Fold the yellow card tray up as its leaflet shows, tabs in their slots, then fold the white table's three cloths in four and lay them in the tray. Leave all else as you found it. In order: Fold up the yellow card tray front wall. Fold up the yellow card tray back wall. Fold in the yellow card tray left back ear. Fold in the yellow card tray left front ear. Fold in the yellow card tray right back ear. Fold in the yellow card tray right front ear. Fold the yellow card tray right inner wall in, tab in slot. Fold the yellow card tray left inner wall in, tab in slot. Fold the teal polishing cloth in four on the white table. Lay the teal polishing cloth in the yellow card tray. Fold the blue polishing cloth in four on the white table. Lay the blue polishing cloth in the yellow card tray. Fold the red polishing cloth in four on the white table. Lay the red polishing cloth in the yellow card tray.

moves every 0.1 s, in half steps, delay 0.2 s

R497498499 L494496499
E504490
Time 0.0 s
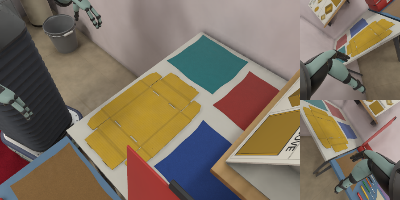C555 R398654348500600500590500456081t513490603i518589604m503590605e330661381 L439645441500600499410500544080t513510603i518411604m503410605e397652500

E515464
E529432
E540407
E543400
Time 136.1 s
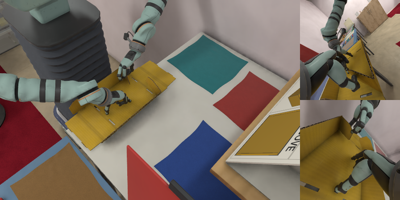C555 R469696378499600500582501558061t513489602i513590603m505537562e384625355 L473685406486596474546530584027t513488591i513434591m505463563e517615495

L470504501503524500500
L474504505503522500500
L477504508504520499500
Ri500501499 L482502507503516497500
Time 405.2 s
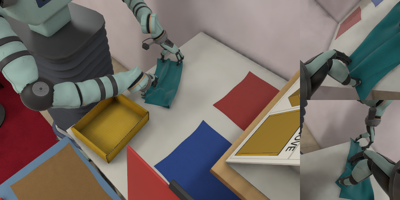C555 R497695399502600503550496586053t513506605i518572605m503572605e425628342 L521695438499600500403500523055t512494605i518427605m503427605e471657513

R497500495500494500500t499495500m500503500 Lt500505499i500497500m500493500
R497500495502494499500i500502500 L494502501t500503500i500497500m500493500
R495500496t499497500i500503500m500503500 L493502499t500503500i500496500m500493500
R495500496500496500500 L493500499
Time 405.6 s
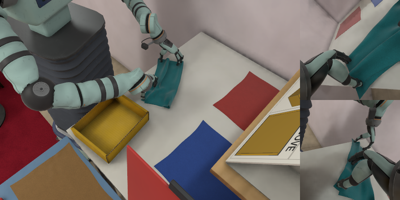C555 R497695398502600504546496589063t513499604i518575605m503575605e425629343 L520695438499600500403500523065t513499604i518423605m503420605e470657513

R497500495500494500500 L494500501
Lm500499500
Rt500501500
Lm500501501
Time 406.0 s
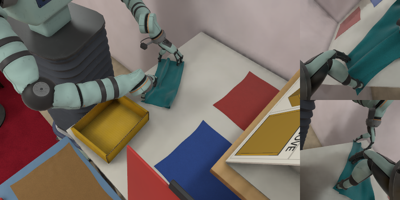C555 R497695397501600504543496590068t512497604i518578605m503578605e425629343 L519695438499600500403500523072t513502604i518419605m503415605e469657513

Rt500502500 Lm500502501
L497498499500500500500m500503501
R497488499t500503500 L497490499500502500500m500504501
R497476499t500503501 L497478499500506500500m500504500e520488507
R497470499 L497470499500510500500
R496470500t500502500i500499500m501499500 L497470499500512500500t500499500i500501500
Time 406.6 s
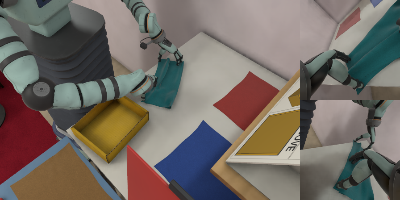C555 R497694397501600504542496591067t513498604i518578605m503578605e425628342 L519694438500600500403500524071t513502604i518419605m504417606e469657514

R496480502500498500500 L499478494499518498500t500496501i500502501
R499490503i500498500m500498500 L502488487500528500500t500491501i500506501m500502500
R504494503500496500500t500503500i500497500 L504492486500532500500t500497500i500502500m500501500
R504496503498496501500t500502500i500498500m500498500 L504492486500532500500t500489500i500507500m500504500
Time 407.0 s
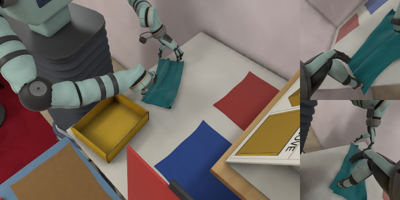C555 R497689397501600504542496591064t513501605i518577605m504578605e425625340 L520689438500600500406500533069t513501605i518420605m504419605e473654516

R500496504498496501500 L502494487500532500500t500502500i500498500m500501500
R500494504499496498500t500502500i500499500m500498500 L503492485500532500500t500492500i500505500m500505500
R502494504499496498500t500501500 L503492485500532500500t499505499i500498499m500501500
R501496502t500502500i500498500m500498500 L504492486500534500500m500501500
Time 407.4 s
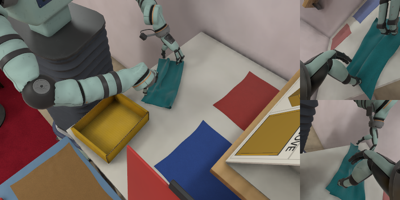C555 R499688398501600503539497592060t513503604i518575605m504576605e427625342 L521688435500600500417500555056t513493605i518425606m504422605e480649519

R502496504498496501500t500506500i500496500m500498500 L502492487498534501500i500498500
R502494504t500502500i500498500m500498500 L501492486498532501500t500501500m500501500
R500494504500496500500t500508500i500495500m500497500 L504492486500532500500i500501500
R499494503500496500500t500501500i500499500m500498500 L504494486500532500500i500502500m500502500
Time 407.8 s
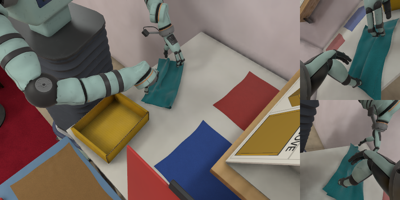C555 R500688399501600502536498593055t513506604i518573605m503574605e429624343 L522686432500600500434500575060t512497604i518424605m504424605e486644521

R501494502 L501492486500532500500t500493500i500503500
R502496504500496500500i500500501m500499500 L501492486500532500500t500499500i500501500m500502500
R500496504498496501500i500499500 L504492486500532500500t500494500i500504500m500503500
R500494504497496499500t500501500i500498500m500498500 L504492486500532500500t501488499i500509499m500506499
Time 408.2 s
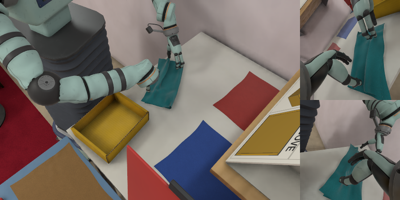C555 R501687399500600502534498594049t513509604i518570605m503571605e430624344 L524685429501600500454500589057t513495605i518426606m504425605e492638520

R502494504t500506500i500497500 L501492486500532500500t500499500i500501500m500501500
R502494504500496500500t500502500m500498500 L501492486500532500500t500504500
R502494504t500506500i500496500m500498500 L501492486500532500500m500499500
R502496504498496501500t500512498i500491499m500495499 L503492485500532500500t500502500i500500499m500501500
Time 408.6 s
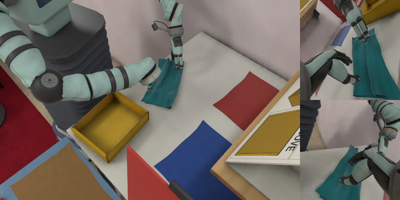C555 R502686400500600501531499595046t513510604i518569605m504570605e432624345 L525684426501600500477500597043t513487604i518432605m504430605e497633518

R499496503t500502500i500498500m500499500 L501492486501534502500i500501500
R500494504499496498500t500496500i500502500m500499500 L501492486501532502500
R501498511 L498500480500522500500
R501500518 L494508473500514500500
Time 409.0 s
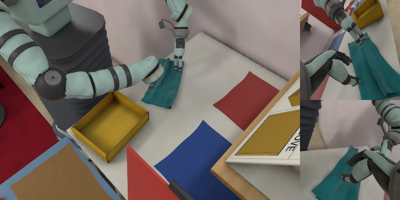C555 R503686401499600500529500596033t513519604i518562605m504566605e434623347 L526683423500600500503500600050t513492605i518429605m504429605e501630513

R501502522i500501500 L493512472500512500500
R501502522 L493512470500512500500
R502502524500500500500 L491512471499510498500
R501502522e523496529 L492510473499510498500
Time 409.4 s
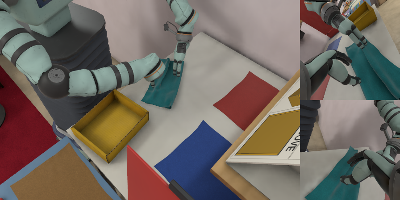C555 R504686405500600500527500596041t513512604i518566605m504567605e436623349 L526685418500600500517500599050t513492605i518430606m504430605e502630506

R501502522 L493510472502512499500
R500500521 L492510473502510499500
R498500513 L493504483500506500500
hold
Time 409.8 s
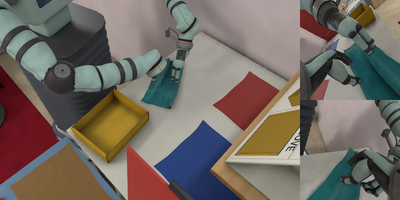C555 R505687410500600500527500596041t513512604i518566605m504567605e438623353 L526688411500600500525500597049t513492605i518430606m504430605e502632498

L496496500499500498500
hold
L497498499
L497498499
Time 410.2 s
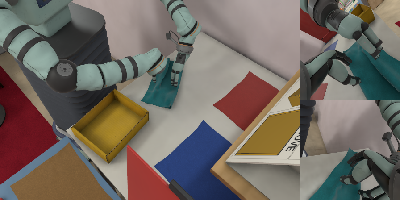C555 R506687412500600500527500596041t513512604i518566605m504567605e439623354 L525689409500600500528500596049t513492605i518430606m504430605e502632495

hold
L496502500
L494508501
L495512503
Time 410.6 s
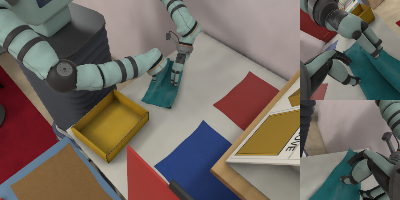C555 R506687412500600500527500596041t513512604i518566605m504567605e439623354 L525689409500600500528500596049t513492605i518430606m504430605e502632495

L495512503498500501500
L494510501
L494510501
L496508500
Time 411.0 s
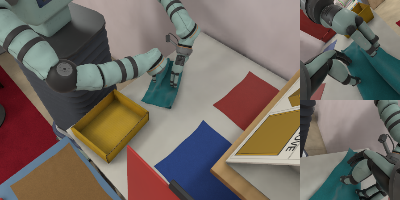C555 R506687412500600500527500596041t513512604i518566605m504567605e439623354 L525692409499600499528501596049t513492605i518430606m504430605e501634495

L496504500
L496502500
L496504500
hold
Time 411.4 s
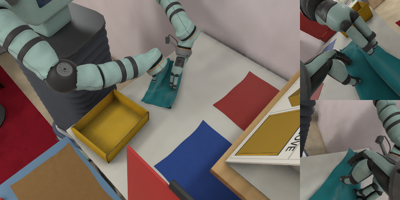C555 R506687412500600500527500596041t513512604i518566605m504567605e439623354 L525694410499600499528501596049t513492605i518430606m504430605e500635495

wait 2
Lt500495500i500503500m500502500
Lt501482498i500511499m500506499
Lt502471494i500519497m500510498
Lt502472493i500518496m500511498
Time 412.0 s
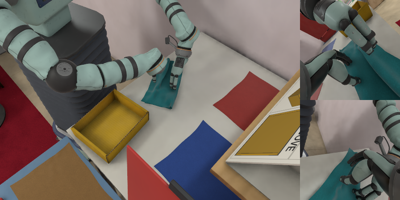C555 R506687412500600500527500596041t513512604i518566605m504567605e439623354 L525695410499600499528501596047t512490605i518431606m504431605e500635495

Lt501485495i500510498m500507499
Lt500504502i500497501m500500501
Lt499519505i500489503m500493502
Lt499522504i500487502m500492501
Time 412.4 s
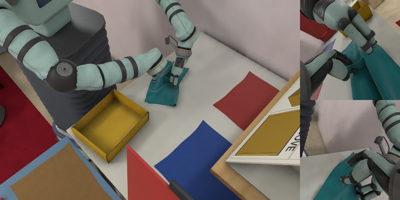C555 R506687412500600500527500596041t513512604i518566605m504567605e439623354 L525695409499600499528501596008t514465600i518447603m504442603e500635495

Li500488501m500494501
Lt500511500i500491500
Lt500507500
Lt500505500i500499500
